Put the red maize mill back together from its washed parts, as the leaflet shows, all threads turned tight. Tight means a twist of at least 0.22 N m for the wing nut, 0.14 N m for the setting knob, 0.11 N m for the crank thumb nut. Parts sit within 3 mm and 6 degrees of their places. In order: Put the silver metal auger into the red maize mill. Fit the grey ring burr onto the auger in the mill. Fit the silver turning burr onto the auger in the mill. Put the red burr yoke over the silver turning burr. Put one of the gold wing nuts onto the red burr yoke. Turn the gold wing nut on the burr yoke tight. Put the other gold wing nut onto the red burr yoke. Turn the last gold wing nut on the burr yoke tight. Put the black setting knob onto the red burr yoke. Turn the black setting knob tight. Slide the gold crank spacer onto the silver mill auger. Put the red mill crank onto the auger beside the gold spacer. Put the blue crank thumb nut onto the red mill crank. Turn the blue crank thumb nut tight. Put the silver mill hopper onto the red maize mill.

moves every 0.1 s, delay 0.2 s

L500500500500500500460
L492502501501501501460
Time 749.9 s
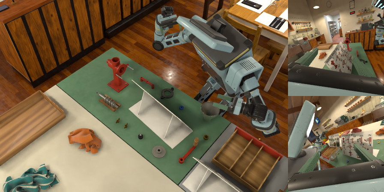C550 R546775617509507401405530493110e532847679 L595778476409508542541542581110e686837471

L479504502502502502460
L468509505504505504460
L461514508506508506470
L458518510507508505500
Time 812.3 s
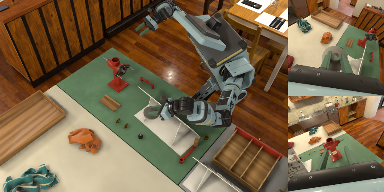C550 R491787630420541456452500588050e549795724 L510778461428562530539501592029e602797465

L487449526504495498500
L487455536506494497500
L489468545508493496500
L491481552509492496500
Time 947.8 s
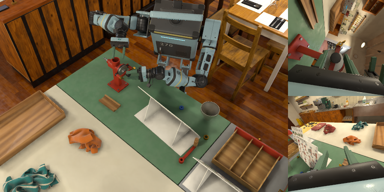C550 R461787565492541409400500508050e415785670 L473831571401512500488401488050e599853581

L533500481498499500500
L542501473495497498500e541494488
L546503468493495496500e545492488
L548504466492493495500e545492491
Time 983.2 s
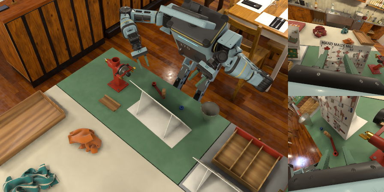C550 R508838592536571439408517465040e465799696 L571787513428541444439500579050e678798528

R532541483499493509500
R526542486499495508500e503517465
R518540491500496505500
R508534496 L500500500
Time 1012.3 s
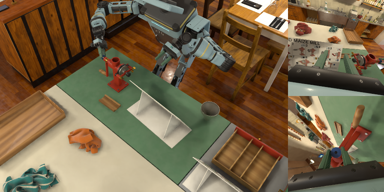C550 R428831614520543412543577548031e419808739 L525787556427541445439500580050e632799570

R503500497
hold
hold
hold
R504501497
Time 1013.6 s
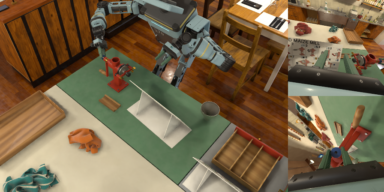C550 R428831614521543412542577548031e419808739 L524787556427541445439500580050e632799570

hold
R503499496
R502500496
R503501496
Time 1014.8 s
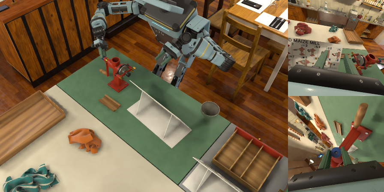C550 R429831612521543412542577548031e419808737 L524787556427541445439500580050e632799570

hold
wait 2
R504500497501499500500
R501500499500500500500
hold
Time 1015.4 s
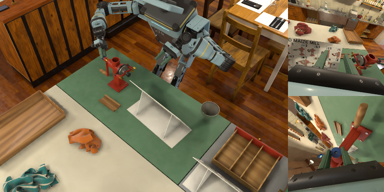C550 R429831612521544412542577548031e419808737 L524787556427541445439500580050e632799570

hold
hold
hold
R501500499500500500510 L484497500501501500463
R502499500500500500505 L467496501503502499500
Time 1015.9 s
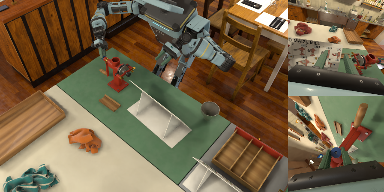C550 R429831612520544412542577548031e419808737 L525787556427541445439500580050e632799570

R503496504 L457500507504502498500
R504492509 L456506514505503499500
R506496509 L459514522505504499500
R503504504 L462522528505504498500e461504494
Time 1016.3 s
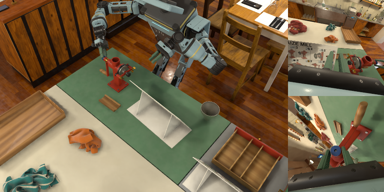C550 R431829614521544412542577548036e419807739 L508787559426545450443496582013e611800563

R494514493 L464526531504505497500
R486521484 L467527532504506497500
R486513484 L469529533504507497500
R492498491 L470529534504508496500
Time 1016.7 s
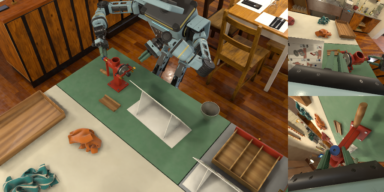C550 R429833612520543412542577547036e419809737 L492798572425551459449493586013e594803562

R504483505 L472529535503508496500
R514479516 L473530535502509496500
R513488516 L473530535501509496500e471510507
R507503509 L474531534501509495500
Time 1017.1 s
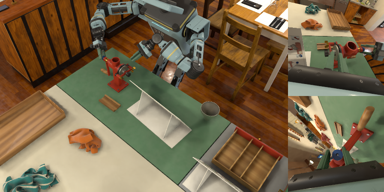C550 R430829613521544413542577549037e419807738 L479811587423557471459492591013e580809563

R496518495 L474531534501510495500
R487522484 L474532533500510495500
R487513484 L476533532499510495500
R492498491 L477534532499510496500
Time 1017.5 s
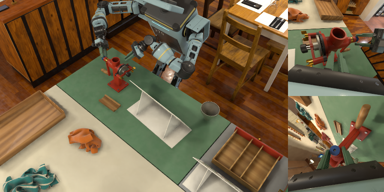C550 R428833612520543412542577547037e419809737 L467825602425564482472494596013e567814568

R504483504 L478534533498510496500e476511513
R514479516 L479534532498510496500e477510514
R514487516 L479534530498509496500e477512516
R507503509e501497509 L478535526498508497500e478513517
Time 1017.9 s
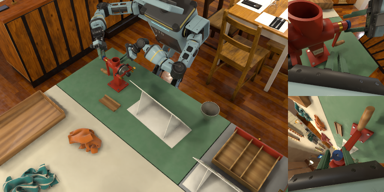C550 R430829613521544413542577549037e419808738 L457840616427568492487498599013e556820574

R495518495e500504496 L478530516499505498500
R486521484 L480522507
R487513484 L488513502500501500500
R493497491
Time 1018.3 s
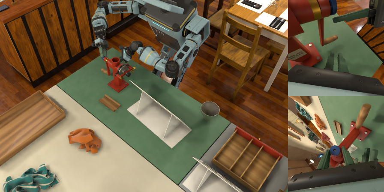C550 R428833612520543412542577548037e419809737 L448853624429571496495500600013e548824581

R504483505
R514479516 L501499500
R513488516
R507503509
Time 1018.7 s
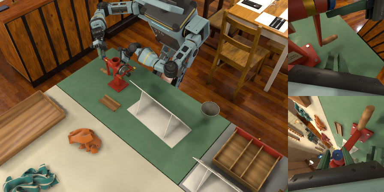C550 R430829613521544413542577549037e419807738 L447855624429571497495500600013e547825581

R496518495
R487522484
R488513483
R493498490
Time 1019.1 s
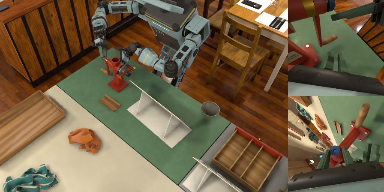C550 R428833612520543412542577547037e419809737 L447855624429571497495500600013e547825581

R504484504
R514479516
R514487516
R507503509
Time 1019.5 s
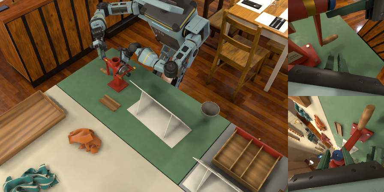C550 R430829613521544413542577549037e419807738 L447855624429571497495500600013e547825581

R495518495
R486522484
R487513484
R493498491
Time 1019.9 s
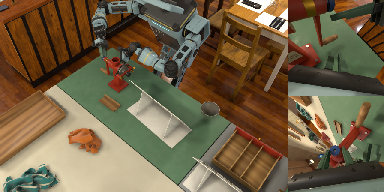C550 R428833612520543412542577547037e419809737 L447855624429571497495500600013e547825581

R505483504e499488504
R514479516
R514488516
R507503509
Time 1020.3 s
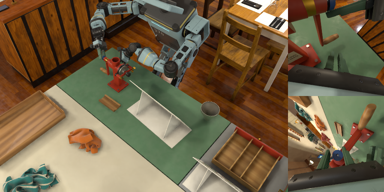C550 R430829613521544413542577549037e419806738 L447854624429571497495500600013e547825581

R495518495
R486522484
R487513484
R493497491
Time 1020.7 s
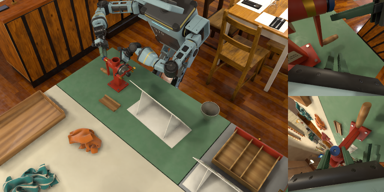C550 R428833612520543412542577548037e419809737 L447855624429571497495500600013e547825581

R505483505
R514479516
R514488516
R507504509
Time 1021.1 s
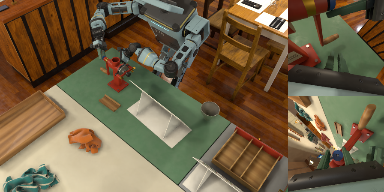C550 R430829613521544413542577549037e419807738 L447855624429571497495500600013e547825581

R495518495
R486522484
R488513483
R494498490
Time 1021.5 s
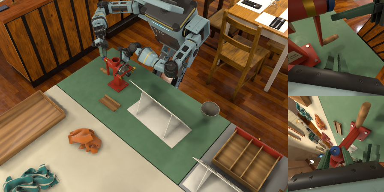C550 R428833612520543412542577547037e419809737 L447855624429571497495500600013e547825581

R505483504e499488504
R513479516
R513488516
R508503510
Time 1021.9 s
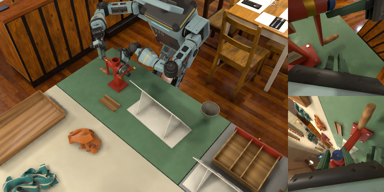C550 R430829613521544413542577549037e419806738 L447854624429571497495500600013e547825581

R499513499
R492516491
R494513493
hold
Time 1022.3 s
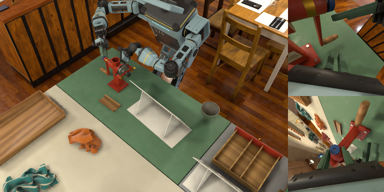C550 R430831613520543412542577547037e419807738 L447855624429571497495500600013e547825581

R501505500
hold
R500505500
R498508497 L498504500
R495511493 L496507501
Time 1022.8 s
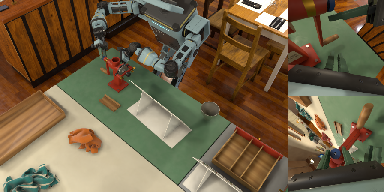C550 R429832612520543412542577547037e419808738 L447855624429571497495500600013e547825581

R493505492 L494509501
R495494494 L495509501
R505483504 L496508501
R514479515 L495508501
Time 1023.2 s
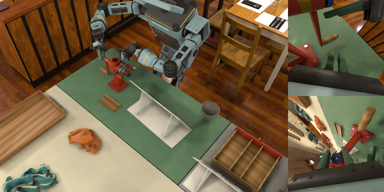C550 R427833610521544412542577548037e419809735 L445858625429571497495500600013e546827583

R514487516 L495507501
R508503509 L496507501
R496517495 L497505500
R486522484
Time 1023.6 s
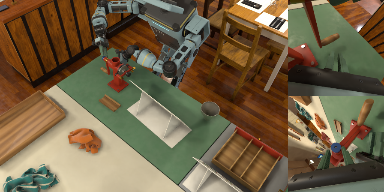C550 R432829615520544412542577548036e419806740 L443861625429571497495500600013e545828584

R485515484 L500501499
R492499491
R504484504e499489503
R514479515e499483515
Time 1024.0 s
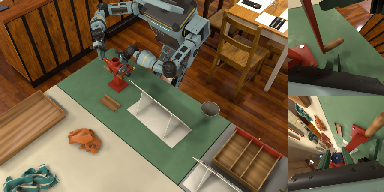C550 R427833609521544413542577548037e419809735 L442862625429571497495500600013e545828584

R515486516e500489516
R509500511
R496515497
R486523484
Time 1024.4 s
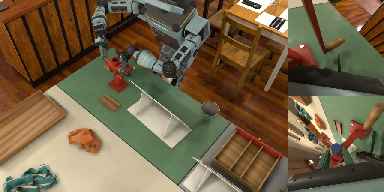C550 R432829615520544412542577548036e419805740 L443862625429571497495500600013e545829584

R486515483
R492500490
R504484504
R514479516
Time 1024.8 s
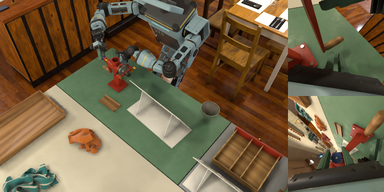C550 R427833609521544412542577548037e419808735 L442862625429571497495500600013e545829584

R515487516
R509501510
R499512499
R492516491
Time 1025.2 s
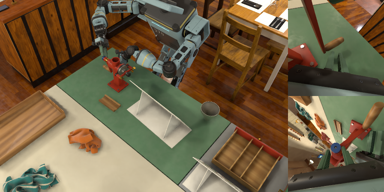C550 R432829615520544412542577548036e419806740 L443862625429570497495500600013e545829584

R493515492
hold
hold
hold
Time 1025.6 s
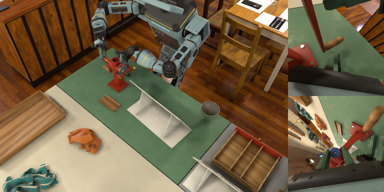C550 R429832612520543412542578547037e419808738 L443862625429571497495500600013e545829584

R497509497
R494511493
R493506492
R495495494
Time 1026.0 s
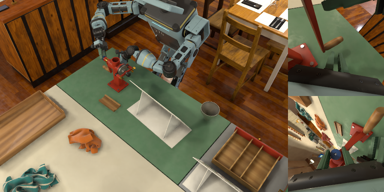C550 R428833611520543412542577547037e419809736 L443862625429571497495500600013e545829584

R504484504
R513479515
R514487516
R509502510
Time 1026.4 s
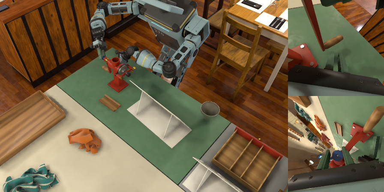C550 R429830612520544413542576549037e419806738 L442862625429571497495500600013e545829584

R496516496
R486522484
R486515484e499504483
R492500490
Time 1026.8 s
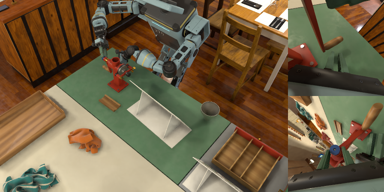C550 R429832612520543412542578547037e419808737 L443862625429571497495500600013e545829584

R504484504
R514479515
R515486516
R509501510
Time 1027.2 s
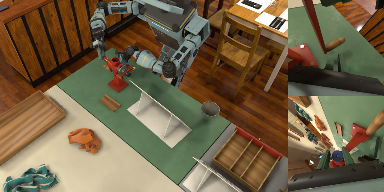C550 R430830612520544413542577549037e419806738 L442862625429571497495500600013e545829584

R499512500
R492516492
R493515493
hold
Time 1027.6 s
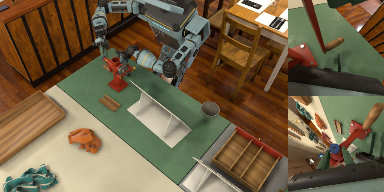C550 R430831613520543412542578547037e419807739 L443862625429571497495500600013e545829584

hold
hold
R497509496
R494512493
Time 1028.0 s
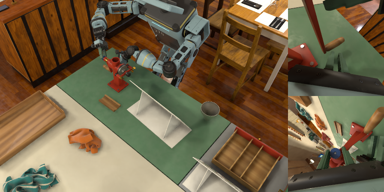C550 R429832612520543412542578547037e419807738 L443862625429571497495500600013e545829584

R493505492
R494496494
R504484504
R514479515
